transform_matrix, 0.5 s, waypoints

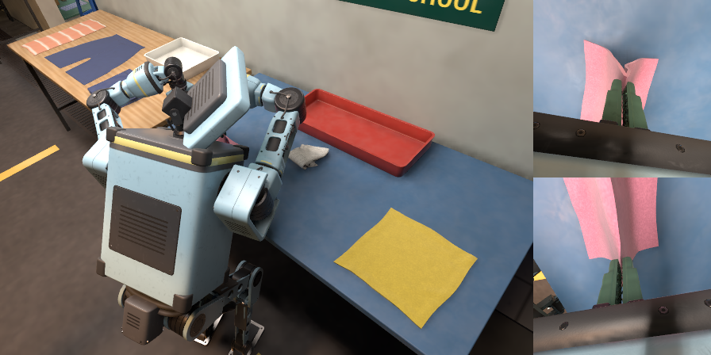R 419 75 106, 1 1 -100, 96 -29 0, 4. L 493 296 104, -1 0 -100, 95 -30 -1, 4. Base. Camera -471 -659 945, 61 38 -70, 44 -89 -11
right matrix: 0.294 0.956 0.005 0.419 0.956 -0.294 0.006 0.075 0.007 0.003 -1.000 0.106; gripper: 0.004
left matrix: 0.305 0.952 -0.005 0.493 0.952 -0.305 0.001 0.296 -0.001 -0.005 -1.000 0.104; gripper: 0.004
base: 0.000 0.000 0.000

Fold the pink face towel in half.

right matrix: 0.312 0.950 0.006 0.390 0.950 -0.312 0.002 0.051 0.004 0.005 -1.000 0.157; gripper: 0.000
left matrix: 0.300 0.954 -0.012 0.468 0.954 -0.300 -0.003 0.271 -0.006 -0.010 -1.000 0.155; gripper: 0.000
